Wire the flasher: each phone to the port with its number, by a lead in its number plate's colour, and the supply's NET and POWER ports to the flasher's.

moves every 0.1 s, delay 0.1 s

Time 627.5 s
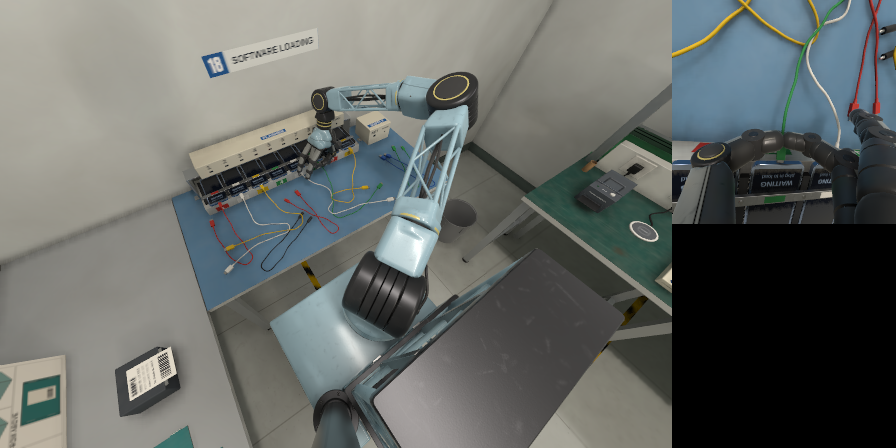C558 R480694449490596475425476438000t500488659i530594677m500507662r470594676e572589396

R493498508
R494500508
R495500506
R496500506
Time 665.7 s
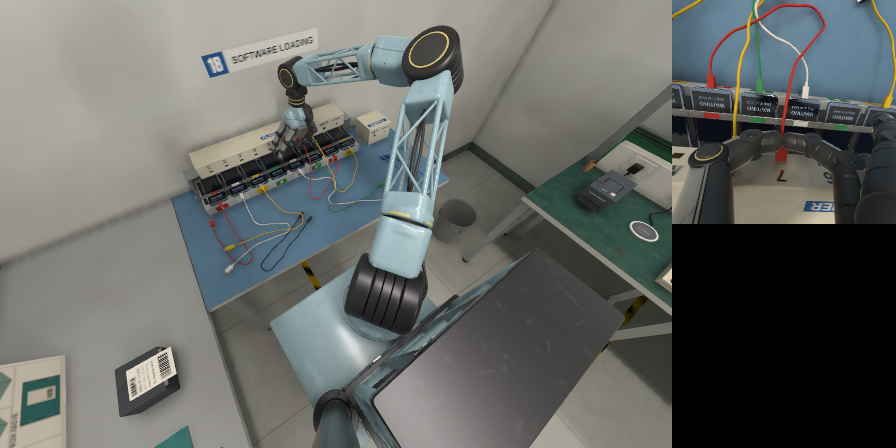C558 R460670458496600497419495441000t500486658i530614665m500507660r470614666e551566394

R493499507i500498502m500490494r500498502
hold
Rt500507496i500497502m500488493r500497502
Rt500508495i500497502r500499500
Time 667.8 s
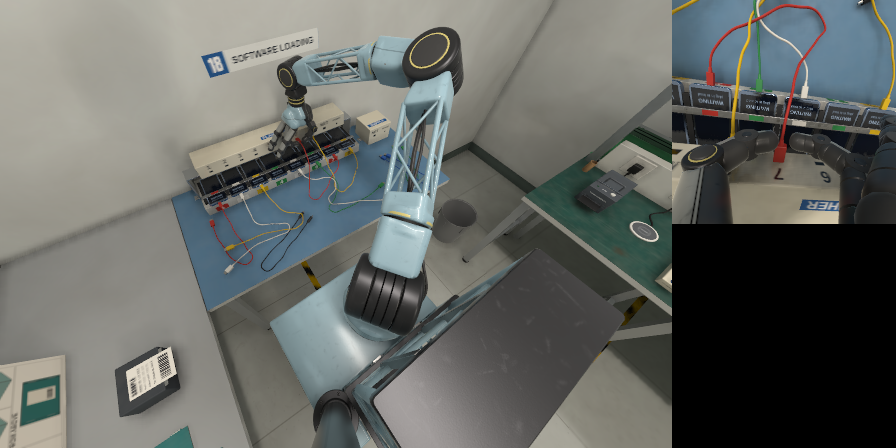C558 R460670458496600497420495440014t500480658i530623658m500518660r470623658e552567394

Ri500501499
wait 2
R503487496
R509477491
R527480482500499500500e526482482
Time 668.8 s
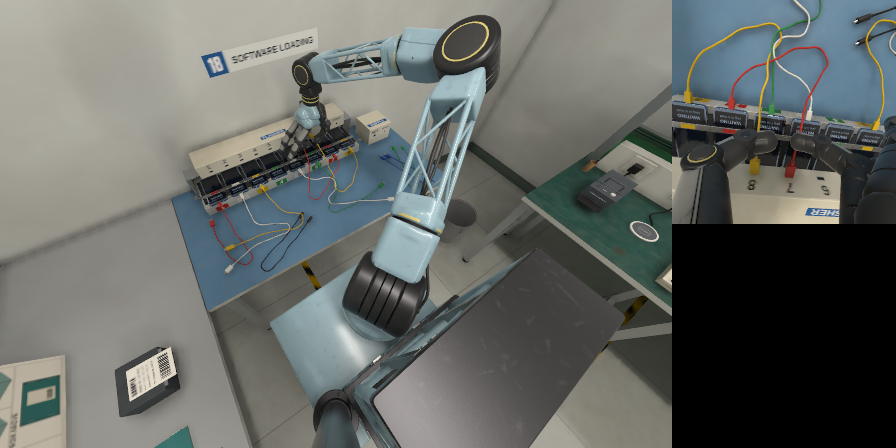C558 R476664448495600496423494437015t500480658i530625657m500518660r470624657e567559384

R562516494498494501500e545509479
R561518509498494501500e538517486
R557518520498494501500e532523493
R554519528498494501500e525528499
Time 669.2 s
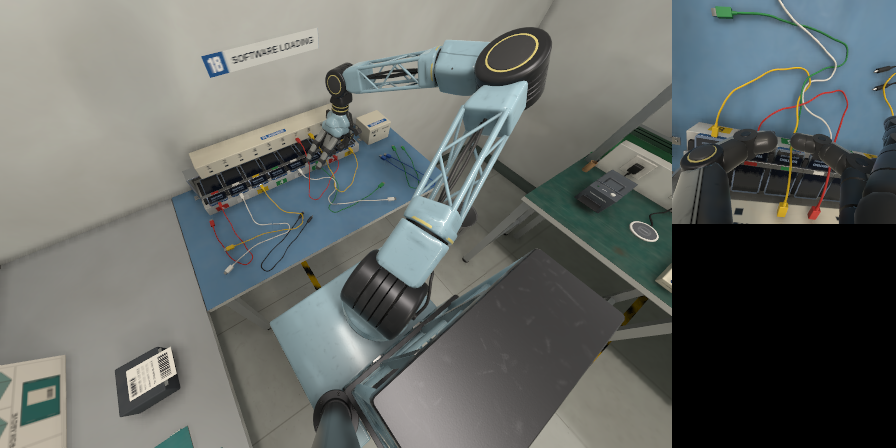C558 R501670445494600494429492431015t500480658i530625657m500518660r470624657e585562375

R554520531498493501500e521529502
R553520532499493501500e517529503
R553519533499494501500e514528504
R552519532499494500500e510528505
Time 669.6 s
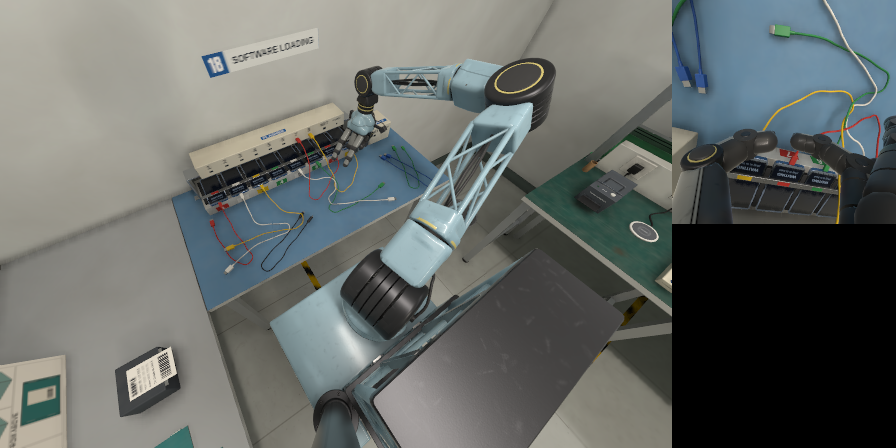C558 R524678457492599491436488424015t500480658i530625657m500518660r470624657e595574375

R553519532499494500500e508527506
R553519530500495500500e507527506
R552517528500496500500e505525506
R544515523500497499500e502522506
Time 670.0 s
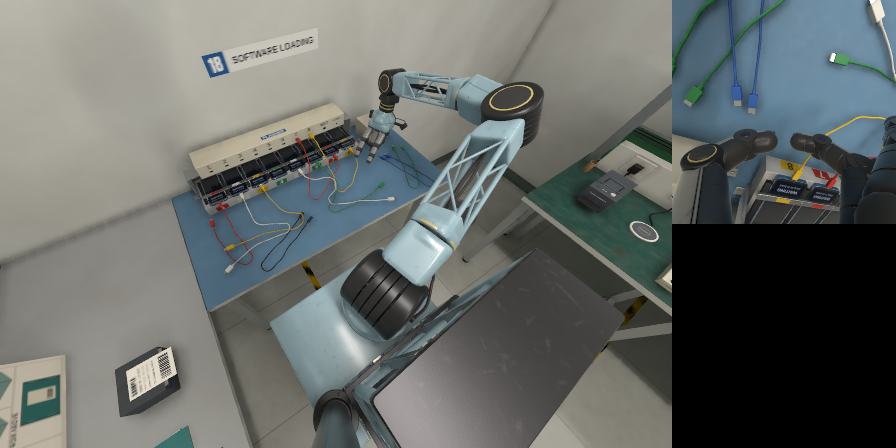C558 R546686470491599488443485419015t500480658i530625657m500518660r470624657e599587377

R533511517500498499500
R518506510
hold
R499500500
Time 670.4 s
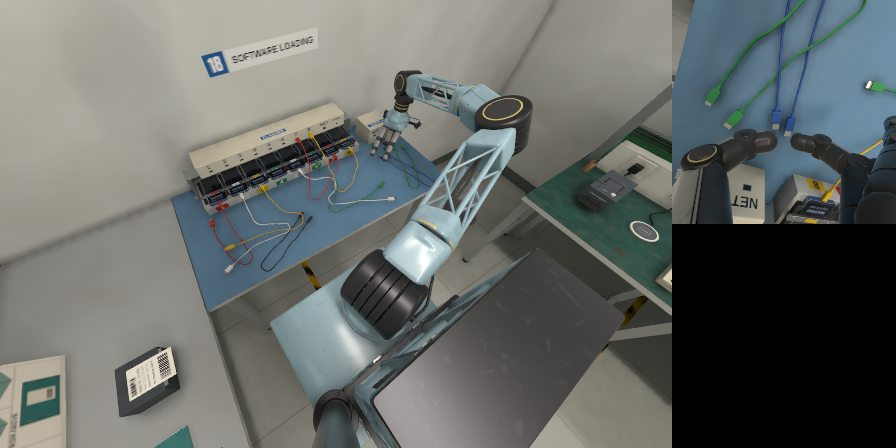C558 R560691478491599486446484417015t500480658i530625657m500518660r470624657e600594379

hold
hold
hold
R499499500
R499499501
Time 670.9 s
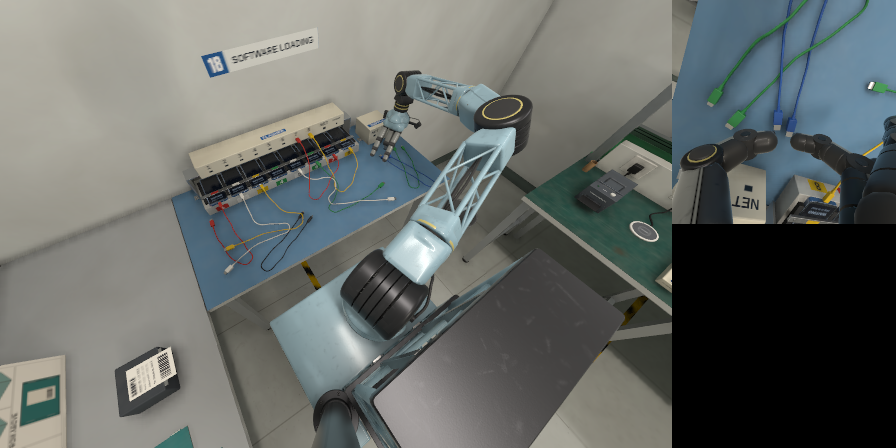C558 R560691478492599487446485417015t500480658i530625657m500518660r470624657e600594379

hold
hold
hold
R506508495501501500500
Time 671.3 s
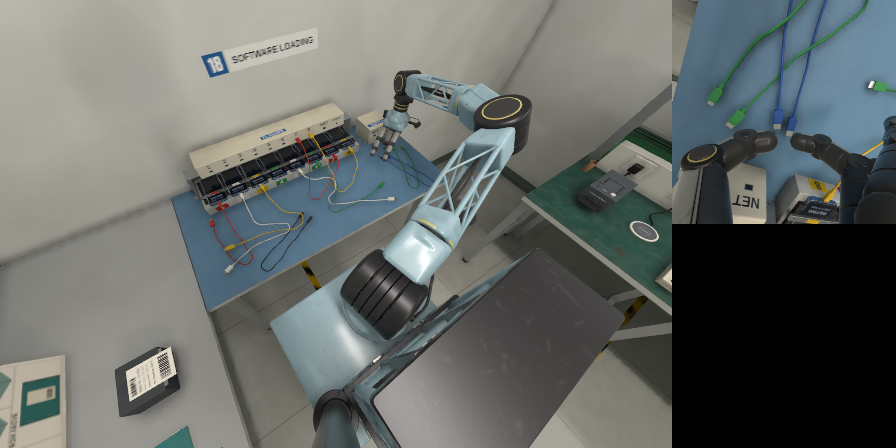C558 R560691478492599487446485417015t500480658i530625657m500518660r470624657e600594379

R512517491502503499500
R515522490
R512522492501502499500
R507520495e507511497
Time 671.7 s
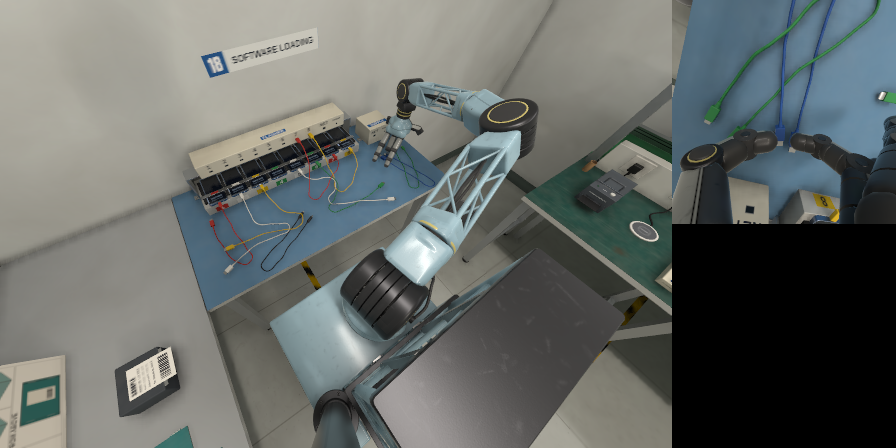C558 R565698475492599489443487419015t500480658i530625657m500518660r470624657e603594377

R504517497
R502513499
R500510500
R500506500
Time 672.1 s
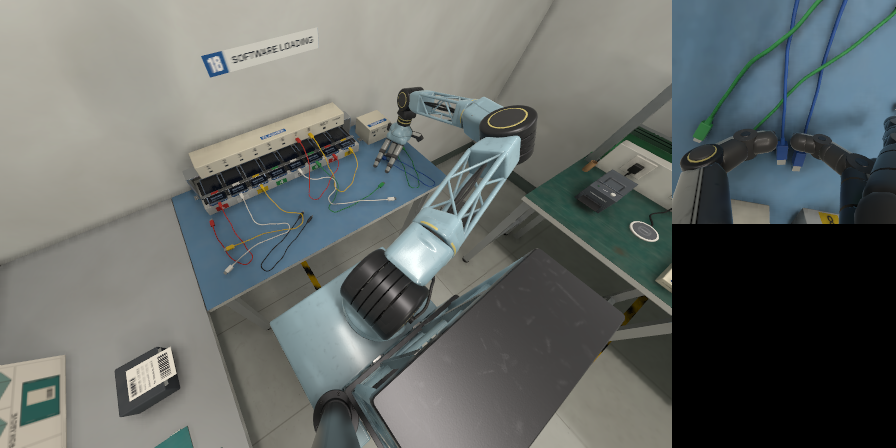C558 R566704474493599490443487419015t500480658i530625657m500518660r470624657e605598376

hold
Rt500499500
Rt500503500m500497500
Rt500505500m500495500
hold
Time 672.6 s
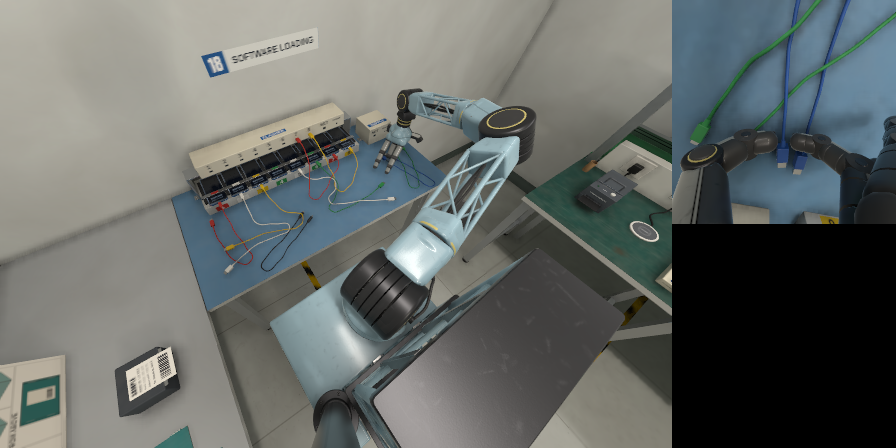C558 R566705474493599490443487419013t500481658i530625657m500517660r470624657e605599377

Rt500504500m500495500
Rt500504500m500495500
Rt500504500m500495500
Rt500504500m500495500
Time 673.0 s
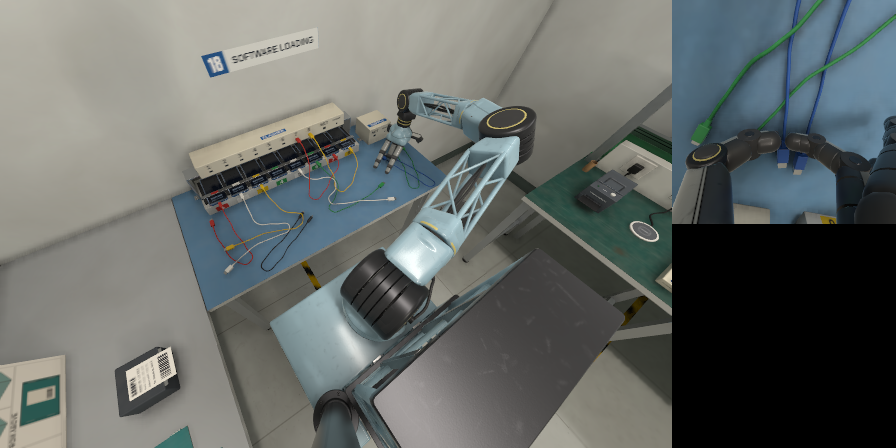C558 R566705474493599490443487419003t500484658i530625657m500511660r470624657e605599376

Rt500505500m500495500
Rt500500499m500499500
Rt500503498i500498502m500495497r500499502
Rt500504498i500496504m500494497r500498502
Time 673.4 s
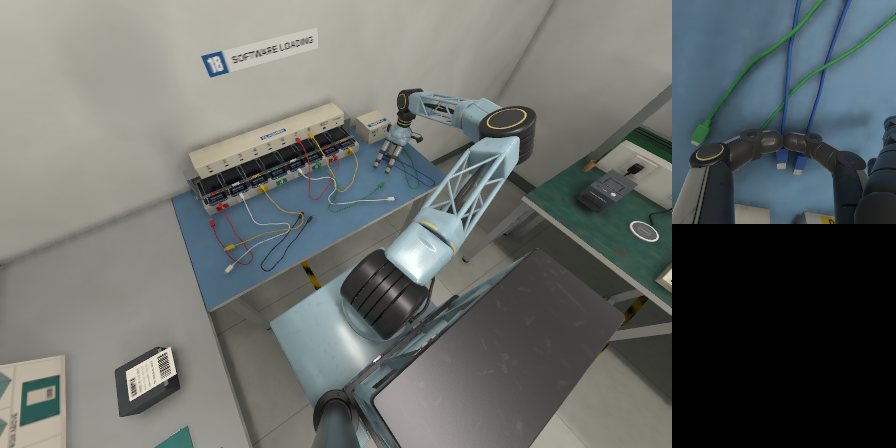C558 R566705474493599490443487419000t500486658i530625657m500508660r470624657e605599377

Rt500504498i500495504m500495497r500496504
Ri500494505r500494505
R500498500r500495504
R500492500r500496503
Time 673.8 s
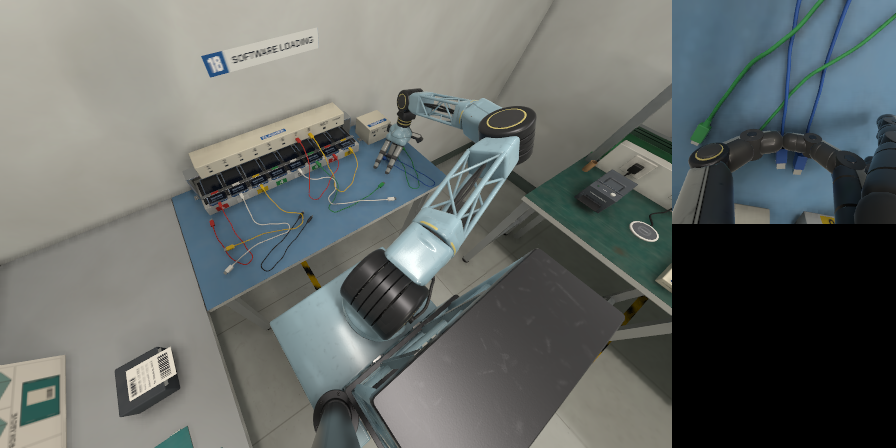C558 R566705474493599490443487419000t500487658i530619662m500507660r470620661e605599376

R499483499i500498501
R499476499t500504498i500498502m500494497r500498502
R500474500i500497502r500497502e501488495
R500480500t500505497i500497502m500493496r500496503
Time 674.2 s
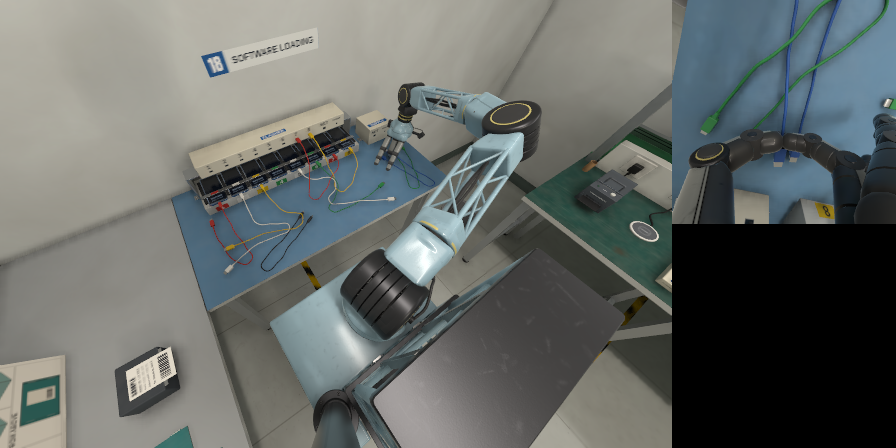C558 R566698474493599490443488419000t500487658i530617664m500507660r470617663e605595376

R500491500i500497502m500492496
Rt500506497i500498502m500491495r500497502
Rt500507496i500497502r500497502
R500499500m500490494r500497502
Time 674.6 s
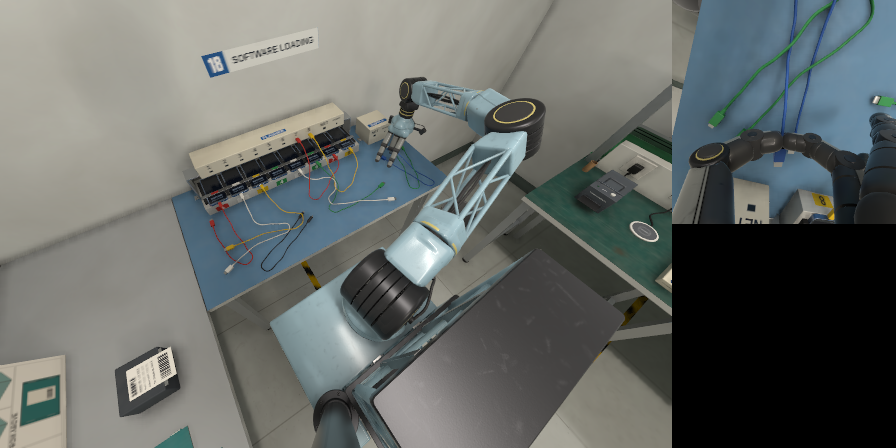C558 R566694474493599490443487419000t500487658i530613666m500507660r470613666e605593375

R496498504500504501500m500489493r500497502
R490498511501510503500t500508495i500498501m500488493r500497502
R483498519503516505500i500497502r500497502
R478498526504519506500t500509495m500487492r500497502e493508509
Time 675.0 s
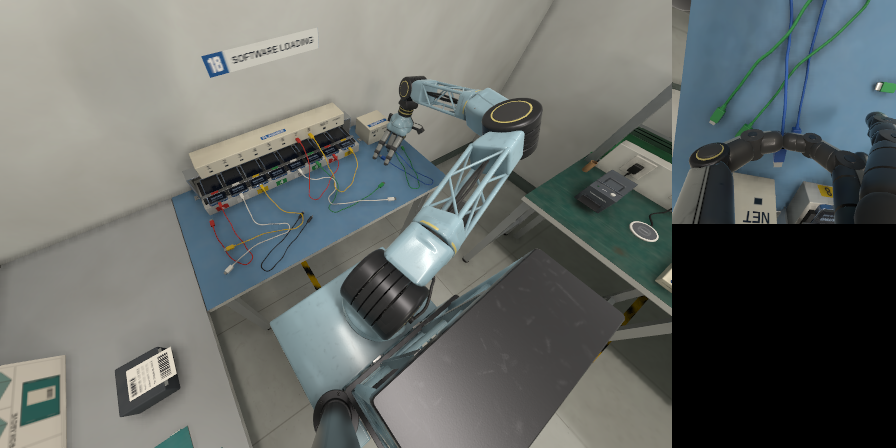C558 R564694477489599491436486425000t500487658i530610668m500507660r470610668e604594376

R477499528503516505500i500497502m500486491r500497502e489510512
R480502525t500510494i500497502m500485491r500497502e485511516
R487501518501502501500i500497502m500484490r500497501
R494500509t500511493i500497502r500497501
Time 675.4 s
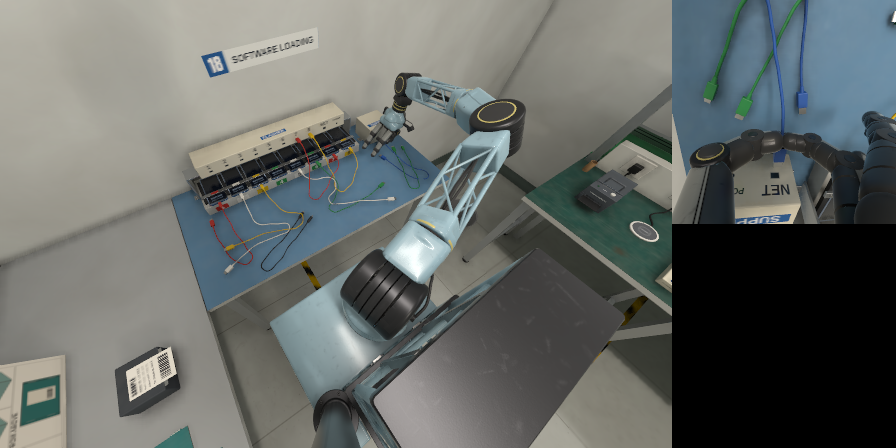C558 R555694488483598496424484437000t500488658i530606670m500507660r470606671e599597381

R499500502i500497501m500483489r500497501
Rt500512492i500497501m500482488r500498501
Ri500497501r500498502
R498500503499500500500t500513492i500498501m500481487r500498502
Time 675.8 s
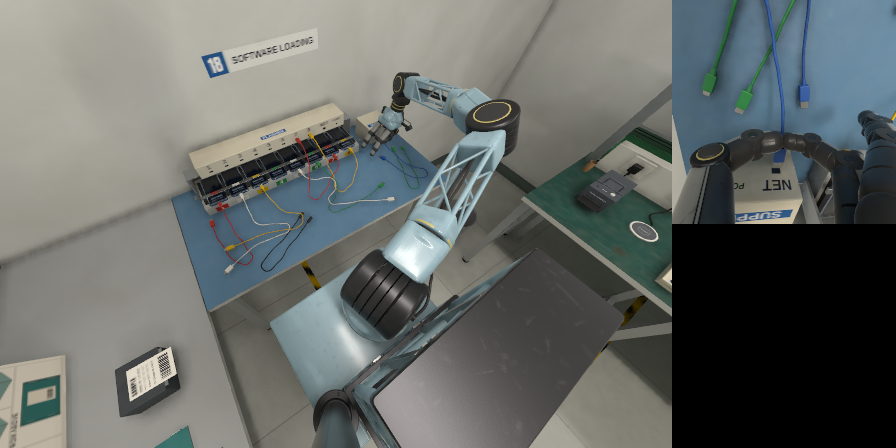C558 R554694489482598497424485437000t500488658i530602672m500507660r470603672e597598383

R496501508497498501500i500498502m500480487r500497502
R493502510496498502500t500514491i500497502m500480486r500497501
R495502507m500479485
R497501503t500515491i500497501m500478485r500497501
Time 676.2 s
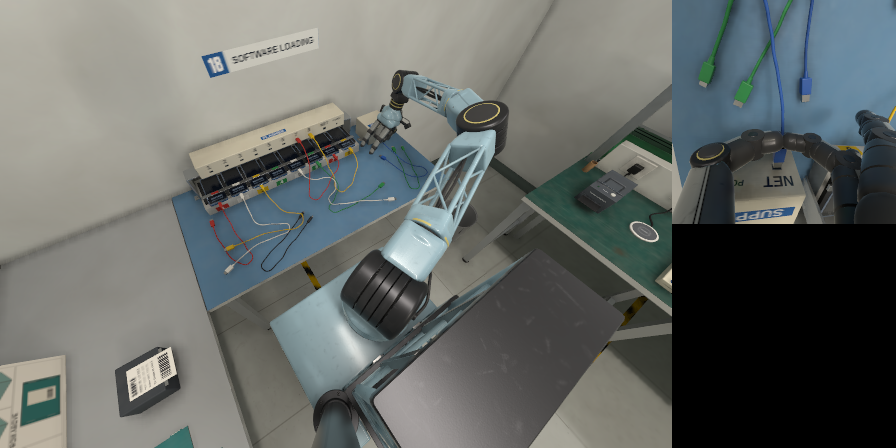C558 R552695492481598493425480436000t500488658i530600674m500507660r470600674e594601386

R498502502t500515490i500497501m500477484r500497501
R497502503i500497501r500497502
R496500504r500497501
R497498504i500498501r500498501
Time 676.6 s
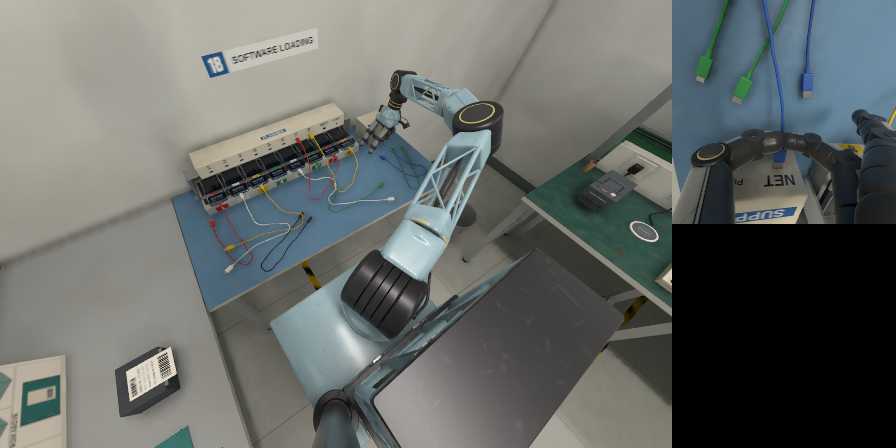C558 R551695493481598493425480436000t500488659i530596675m500507661r470597675e592602388

R497498504
R496499504
R496499504
R496498505
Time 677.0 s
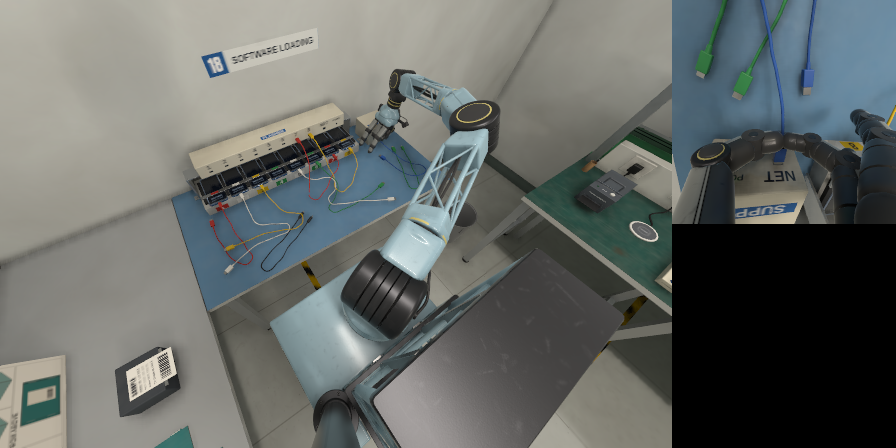C558 R551695494481598493425481436000t500488659i530595676m500507661r470595676e590603389

R495499506
R494499506
R494499506
R495498505m500476483
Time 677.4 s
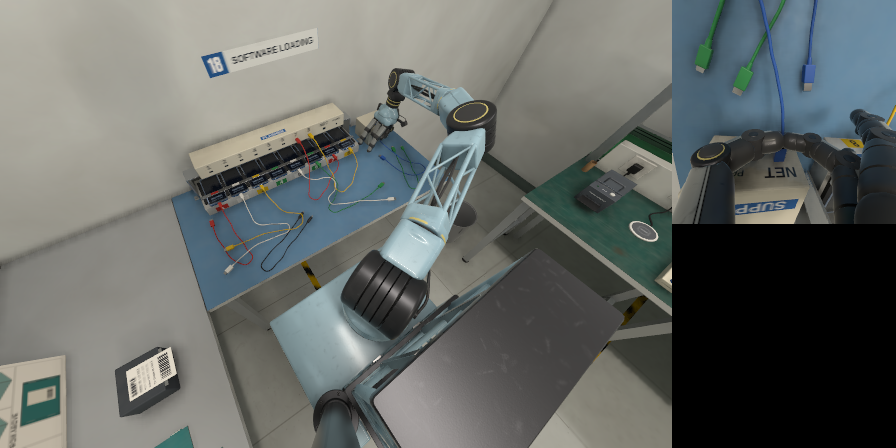C558 R550695495481598492425481437000t500488659i530595676m500507661r470595676e589603390

Rt500515490
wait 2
R496499504
R497499502
R498499500
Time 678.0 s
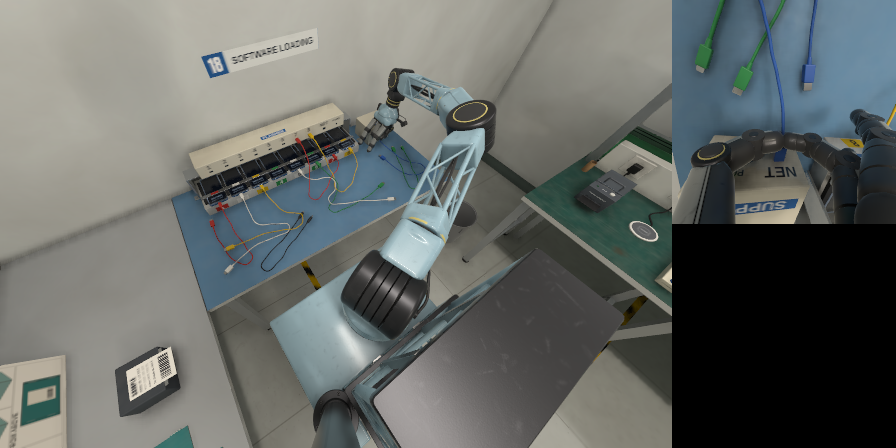C558 R550695496481598493425481437000t500488659i530595676m500507661r470595676e588603390

R499499499
R499499498
hold
R499499499
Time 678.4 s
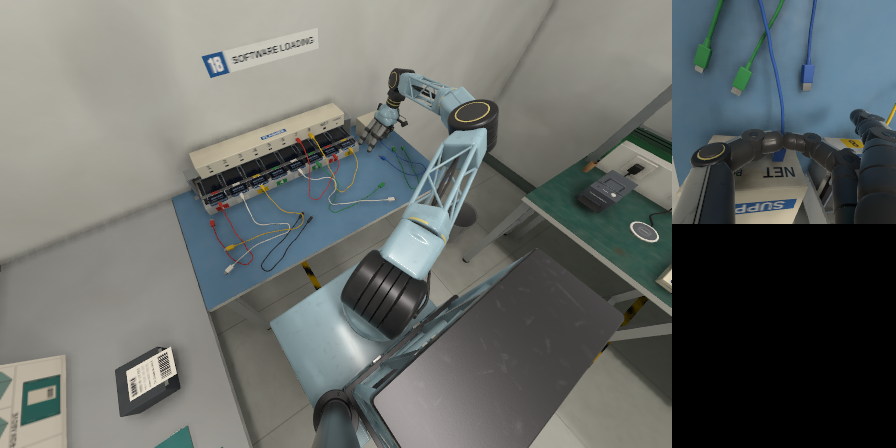C558 R550695495481598493425481436000t500488659i530595676m500507661r470595676e589602389

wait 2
Rt500514490i500503499m500479485r500502499
Rt500506494i500514493m500491492r500513493
Rt500496498i500521488m500505497r500521488
Rt500492499i500516490m500511499r500523486
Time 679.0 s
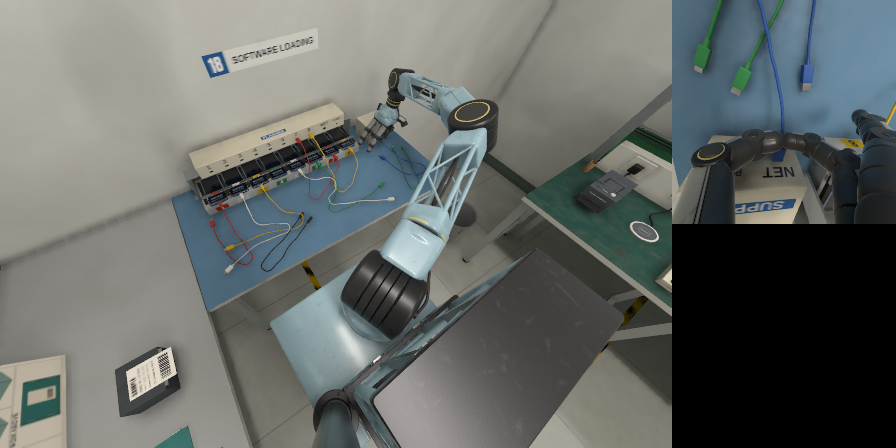C558 R550695495481598493425481436000t500488659i530599674m500507661r470598674e589602389

Rt500492500i500516489m500512500r500519487
Ri500512490
Rt500497500m500503501
Rr500503497
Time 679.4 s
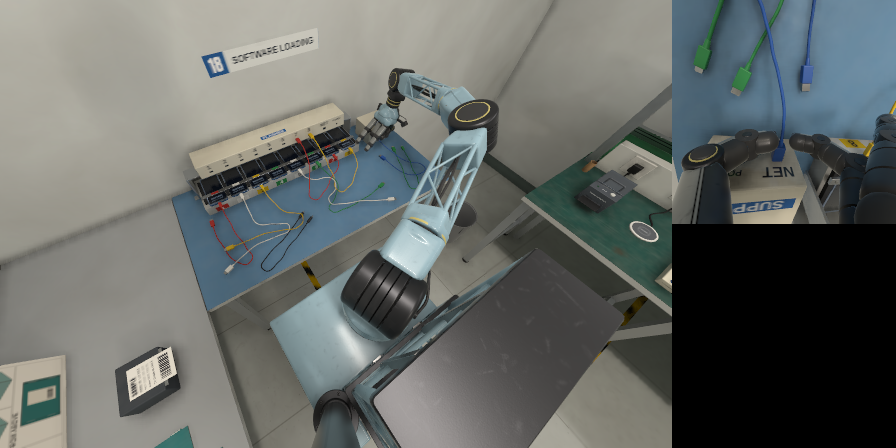C558 R550695495481598493425481436014t500481658i530622660m500518660r470623659e589602389

Rt500501500i500503497
Ri500503497
Ri500503497
Ri500503497
Ri500503497
R501494499t500499500i500503497
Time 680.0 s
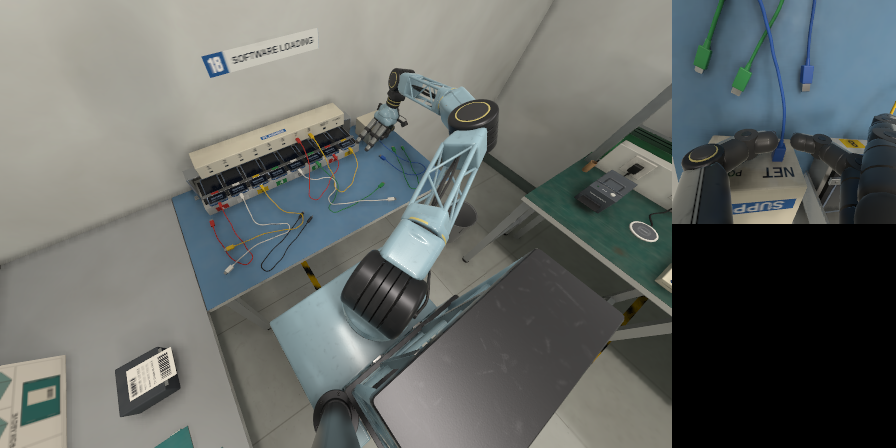C558 R550695495481598493425481436014t500481658i530618663m500518660r470622659e589602389

R504483498e504494496
R510478488500501500500i500505496e514487488
R517482471500503499500e528478474
R521489457500506498500e536472464
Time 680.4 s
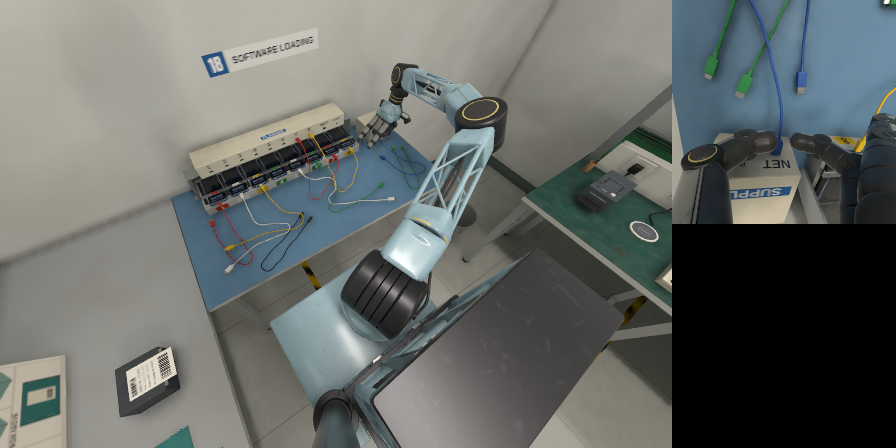C558 R553689491481598493425481437015t500480658i530617664m500518660r470622659e592599387

R522496450500508497500i500505496e537471459
R522500448500510497500i500504496e534471458
R523501447500512497500e530470457
R523501447499513496500i500504496e524470458
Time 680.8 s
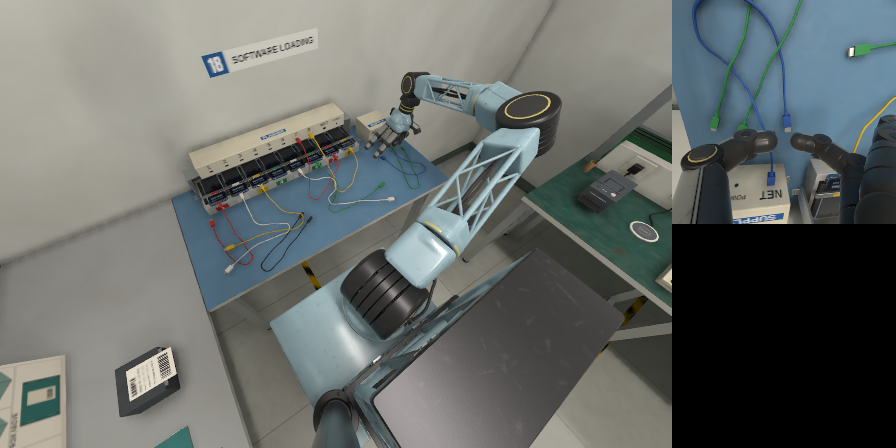C558 R562687471485599497416486447015t500480658i530621660m500518660r470622659e607587370

R522502448499513496500e519471460
R522505449499512496500e516474462
R522507449499510497500e514477464
R518507455498508498500e512482468
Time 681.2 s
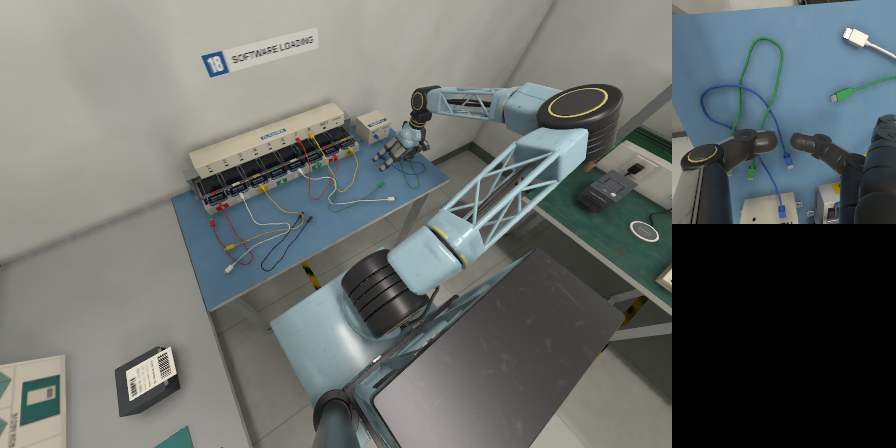C558 R571688450491600499407491463015t500480658i530621660m500518660r470622659e615574353

R514507465498506499500e509488476
R510505479499503499500e505494486
R505503491
Ri500505496
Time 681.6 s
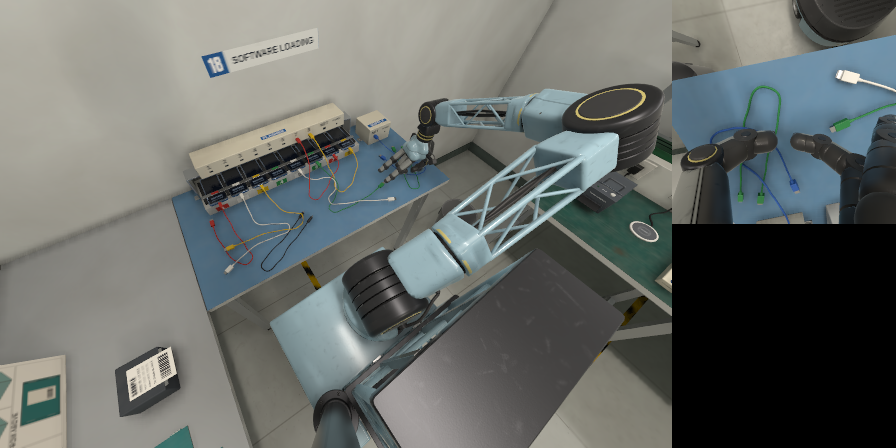C558 R576691437493600499405493470015t500480658i530621660m500518660r470622659e619568342

hold
Ri500503497
R501505496500499500500
R504513491499498500500
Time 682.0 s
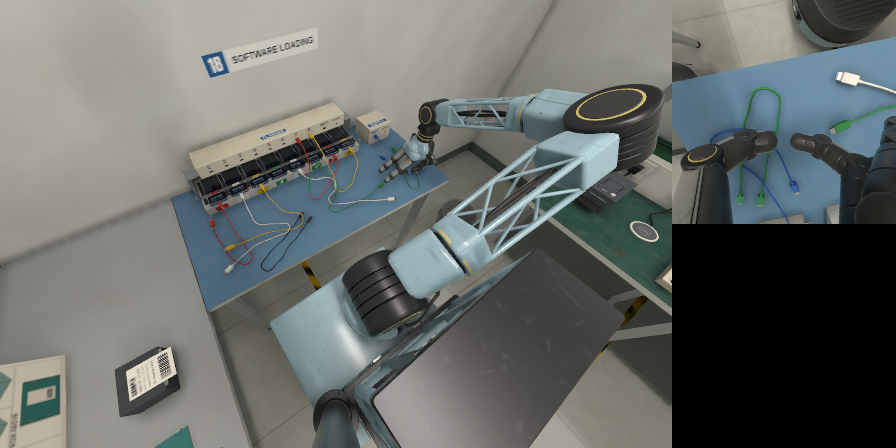C558 R577691437493600498405493470015t500480658i530625657m500518660r470622659e619568342

R506520487499497500500
R505522489500496500500
R504521491e507512498
R502518495
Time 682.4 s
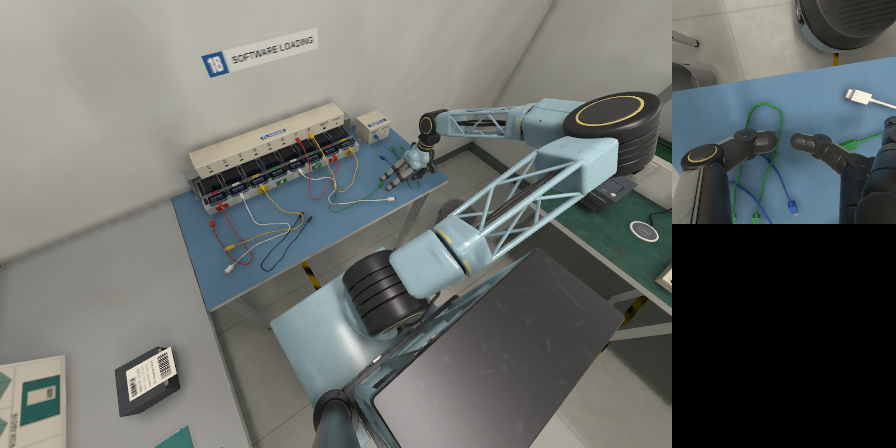C558 R579699432493600497407492465015t500480658i530625657m500518660r470622659e621571341

R501515498
R499512499
R500508499
hold
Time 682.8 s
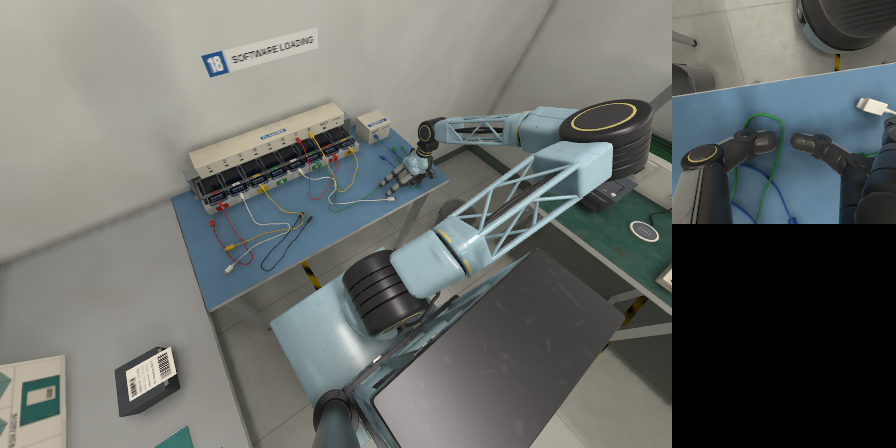C558 R579705431493600497407492465015t500480658i530625657m500518660r470622659e623575342

hold
Rt500501501m500498500r500502498
Rt500504500m500495500
Rm500495500
Rt500504500m500495500
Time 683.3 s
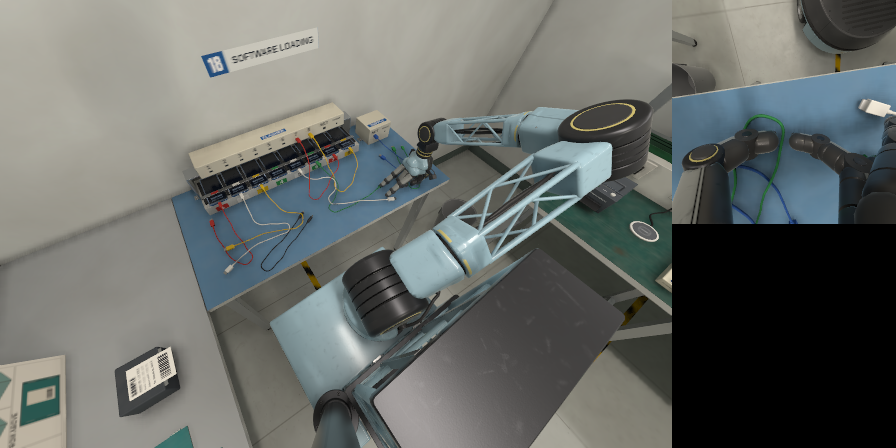C558 R579706431493600497407493465010t500482658i530625657m500515660r470622660e622575342

Rt500504500m500495500
Rm500495500
Rt500504500m500495500
Rt500504500
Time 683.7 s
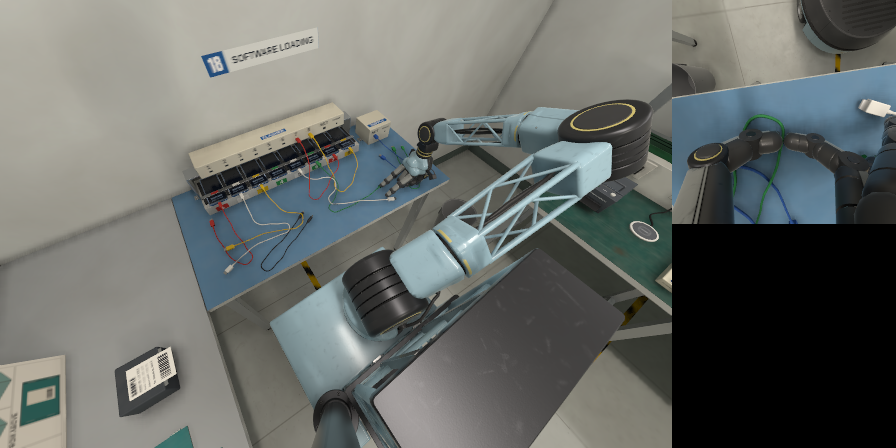C558 R579706431493600497407493465000t500486658i530625657m500510660r470621660e623575342

Rt500504500
Rt500500499m500498499
Rt500505497i500496503m500490494r500501499
Rt500510493i500493506m500481488r500498502
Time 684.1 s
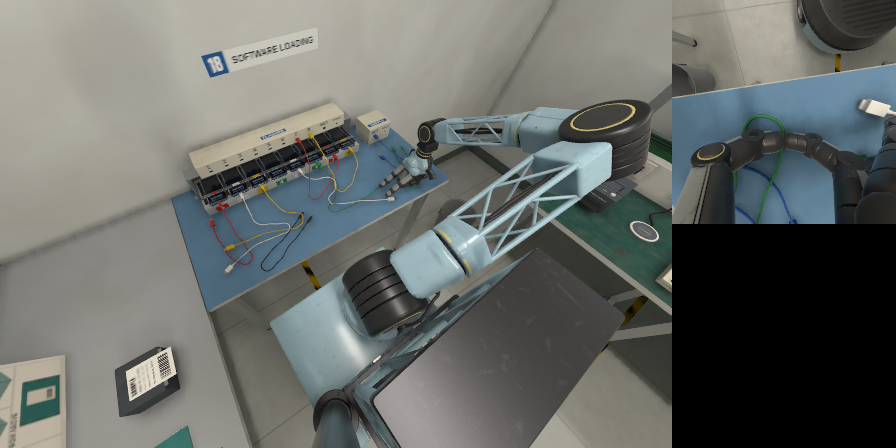C558 R579706431493600497407493465000t500488658i530625657m500508661r470621660e623575342

Rt500514491i500493506m500477484r500494505
R500498500i500492506r500492506
R500495500i500492506m500477484r500491507
R500490500t500514491i500492506r500492506
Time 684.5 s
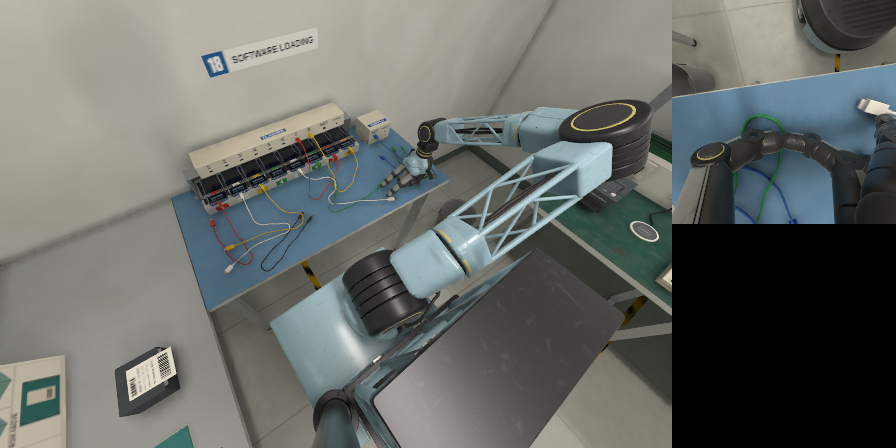C558 R579705431493600497407492465000t500488658i530616664m500507660r470616665e623575342

R500486500t500512493i500492505m500481488r500492505
R499489500t500511493i500492505m500482488r500496503
R499495500i500492505
Ri500492505m500481487r500497502
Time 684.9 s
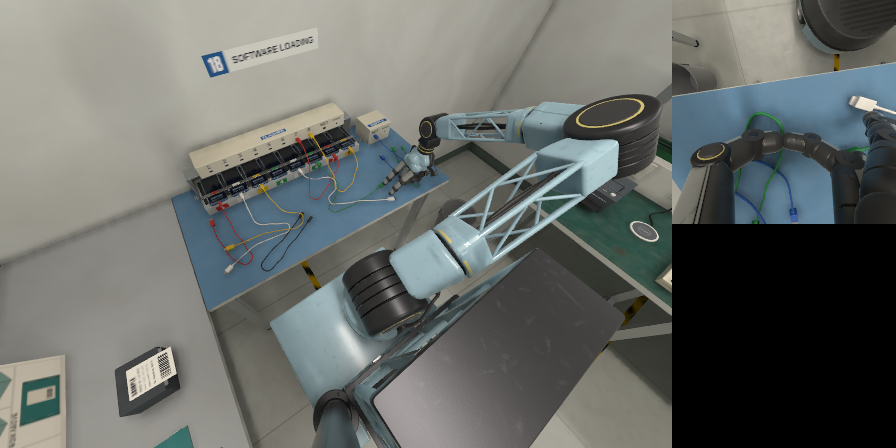C558 R579701431493600498407493465000t500488658i530607670m500507661r470608670e622572341

Rt500512492i500492504r500499500
Ri500494503
R500497497t500513492i500495502m500480486
R499487491i500496502m500479486e503493489
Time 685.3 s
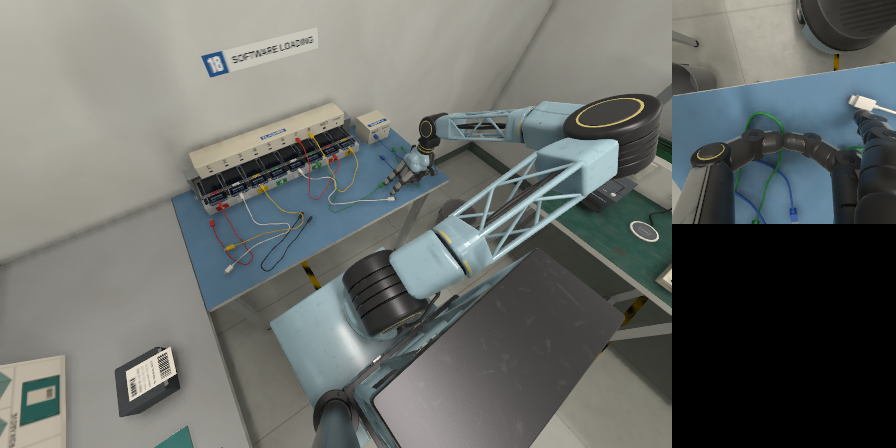C558 R579701431493600497407493465000t500488658i530598675m500507661r470602674e622572341

R499477484m500479485
R498471480t500513491
R498469480t500514491m500477484e488465481
R497467483t500515490m500476483e477454485
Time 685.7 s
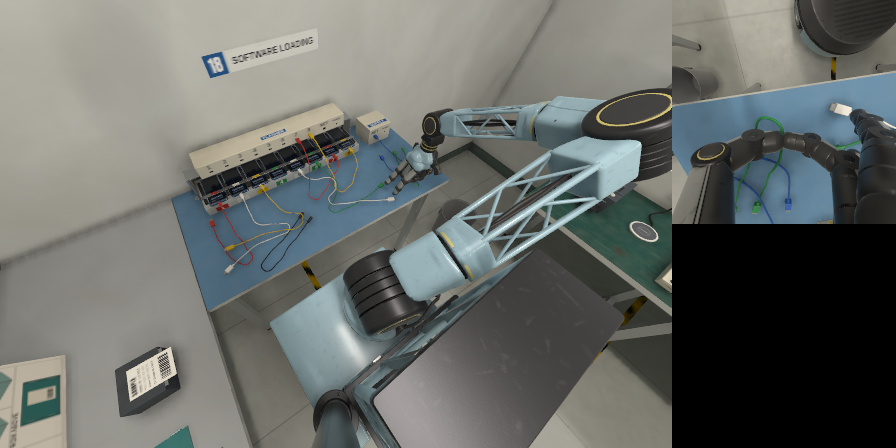C558 R578691425493600498407493465000t500488658i530595676m500507661r470602674e622566334

R497466486e470450488
R497464490e467452489
R497463493e465456490
R496463496e463459492
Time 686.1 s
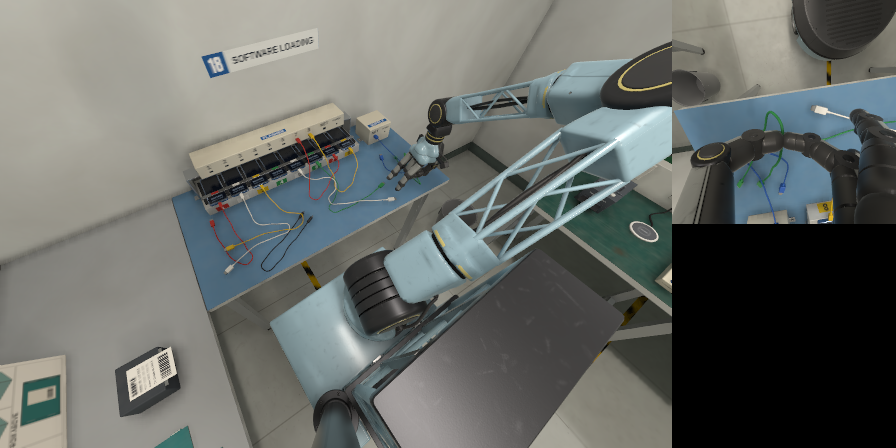C558 R577677419493600498407493465000t500488658i530595677m500506661r470601674e610546328

R496463498e463463493
R496462500e463466494
R496463501e462469495
R496463502e461471495
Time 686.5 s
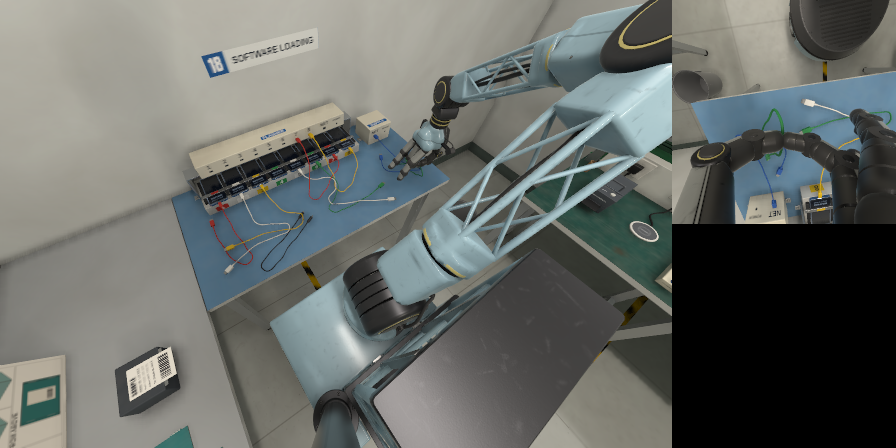C558 R576661419493600498407493465000t500488659i530595677m500506661r470601674e595529325

R496463503e461474496
R497462505e463477496
R496463505e469482496
R496464506e471484496
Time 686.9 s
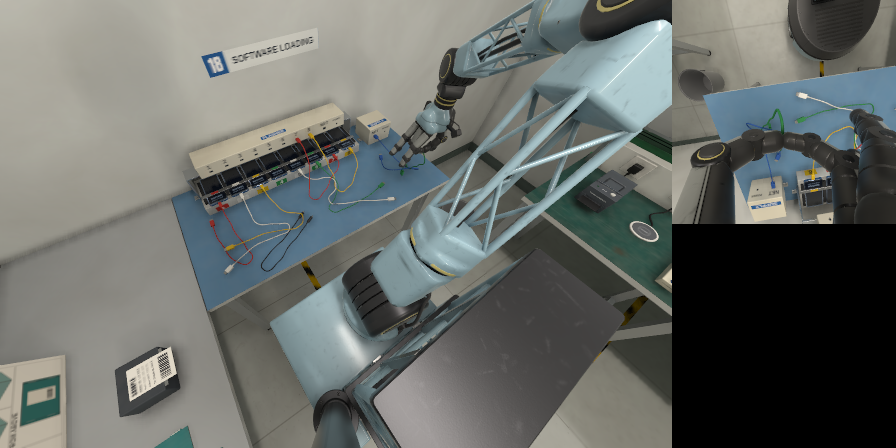C558 R574646420493600498407493465000t500488659i530594677m500506661r470601674e579518323

R497465505e477487496
R497466506e484491495
R498474504
R499486502
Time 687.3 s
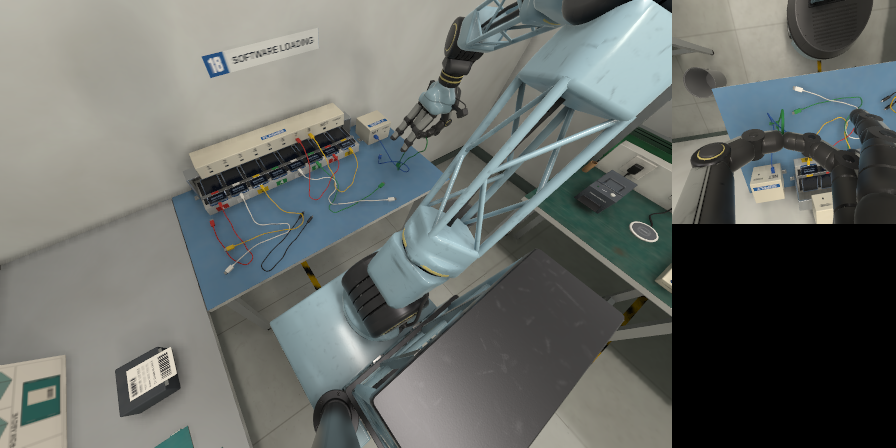C558 R573631423493600498407493465000t500488659i530594677m500506661r470601674e569512320

hold
hold
hold
hold
